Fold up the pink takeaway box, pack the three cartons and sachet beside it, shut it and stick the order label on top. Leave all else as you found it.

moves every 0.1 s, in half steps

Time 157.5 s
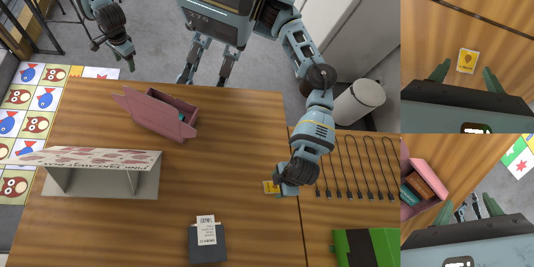C565 R440686405500600500423500564069e396631468 L589718295500600500505500400068e611651369

L500558500500502500500
L500532502
hold
L500500500
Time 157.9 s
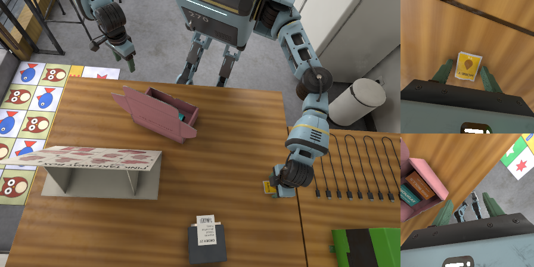C565 R440686405500600500423500564069e396631468 L589724295500600500504500400066e610654369

L500500500500500500460
L500500500500500500460
L500500500500500500460
L500500500500500500461
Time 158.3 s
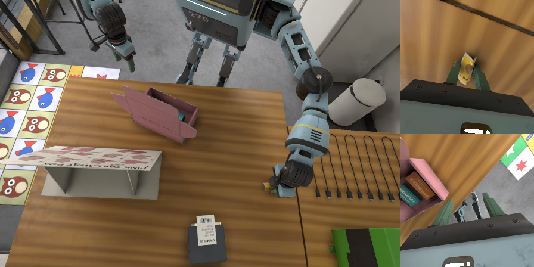C565 R440686405500600500423500564069e396631468 L589724295500600500504500400025e610654369

hold
hold
hold
hold
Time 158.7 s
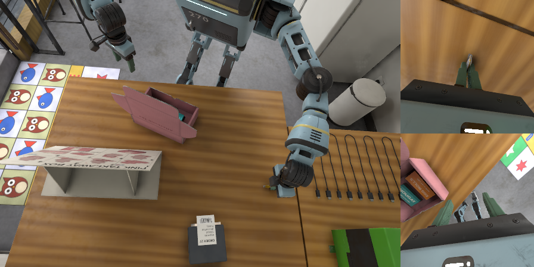C565 R440686405500600500423500564069e396631468 L589724295500600500504500400006e610654369

L500496500
L500480500
L500464498
L500456498
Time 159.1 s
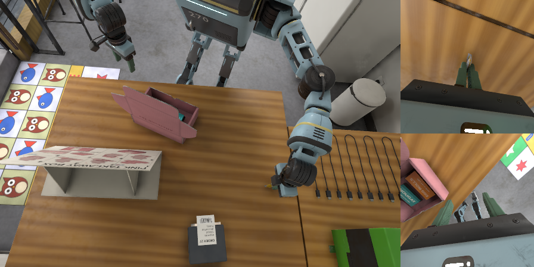C565 R440686405500600500423500564069e396631468 L589719295500600500504500400006e611652369

L500458500
L500474500
hold
L500500500
hold
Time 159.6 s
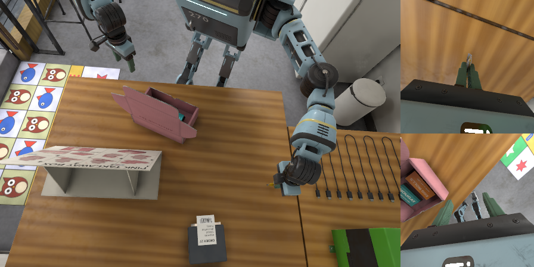C565 R440686405500600500423500564069e396631468 L589714295500600500504500400006e611650369

L498494502
L493468505500504500500e508476503
L484440514500510500500
L463434537500528500500
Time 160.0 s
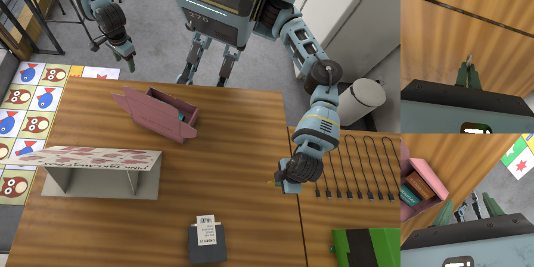C565 R440686405500600500423500564069e396631468 L588707297500600500500500400006e614645370

L437446560500546500500
L421466574500556500500
L408486582502562500500
L402498585502566498500
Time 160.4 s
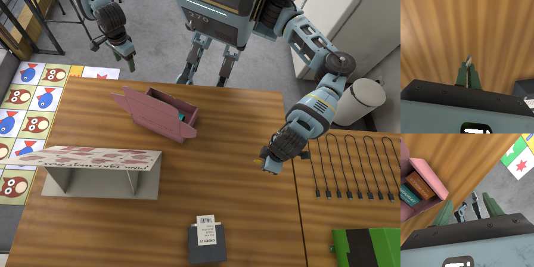C565 R440686405500600500423500564069e396631468 L572699313501600499461499408006e620641373

L400502585502568500500e489490494
L398502583504568501500
L396500581504566501500
L393498574502564502500
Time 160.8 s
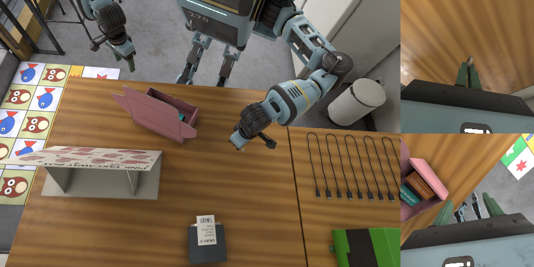C565 R440686405500600500423500564069e396631468 L549699331501600500420501440006e615639371

L392492570502564502500
L388488565502562502500e426486478
L384488563502560502500e416484482
L383486557502556500500
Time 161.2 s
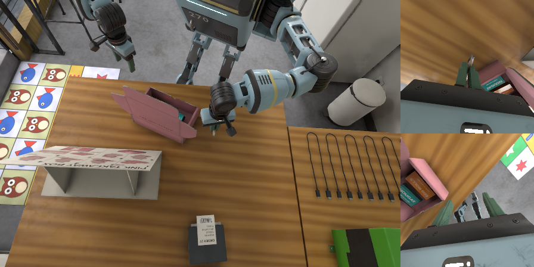C565 R440686405500600500423500564069e396631468 L525697346500600500401500484006e600637367

L384484555500556500500
L382488551500554502500
L385494547500552502500
L402514539500544500500e406506509
